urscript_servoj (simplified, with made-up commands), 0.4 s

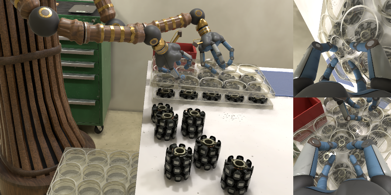R joints -8 55 -77 62 77 -44 102, 633 417 924, -1 71 -71, 70 -50 -51, 58, tips 0 -36 175, 32 0 174, 8 42 177, -40 -7 177. L joints -3 31 63 90 12 -83 -17, 733 622 923, 71 -1 -71, -51 -71 -49, 60, tips 0 47 179, 33 0 175, 0 -33 174, -47 -2 178. Torso joints 462. Camera 1569 -693 1527, -64 61 -47, 68 73 5
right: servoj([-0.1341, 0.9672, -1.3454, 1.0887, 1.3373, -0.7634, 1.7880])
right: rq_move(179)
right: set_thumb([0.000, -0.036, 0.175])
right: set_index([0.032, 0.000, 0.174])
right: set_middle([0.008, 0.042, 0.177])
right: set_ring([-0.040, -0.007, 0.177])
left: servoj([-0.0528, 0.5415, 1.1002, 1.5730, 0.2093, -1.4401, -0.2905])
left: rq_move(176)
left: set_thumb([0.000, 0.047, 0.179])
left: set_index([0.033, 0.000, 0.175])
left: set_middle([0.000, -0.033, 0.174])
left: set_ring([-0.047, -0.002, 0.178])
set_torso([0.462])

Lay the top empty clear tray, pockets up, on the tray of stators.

right: servoj([-0.1502, 0.9680, -1.3400, 1.0652, 1.3335, -0.7539, 1.7826])
right: rq_move(199)
right: set_thumb([0.000, -0.035, 0.176])
right: set_middle([0.000, 0.032, 0.174])
right: set_ring([-0.032, 0.000, 0.174])
left: servoj([-0.0412, 0.5457, 1.0960, 1.5591, 0.2056, -1.4230, -0.2987])
left: rq_move(196)
left: set_thumb([-0.001, 0.037, 0.176])
left: set_index([0.032, 0.000, 0.174])
left: set_ring([-0.032, 0.006, 0.173])
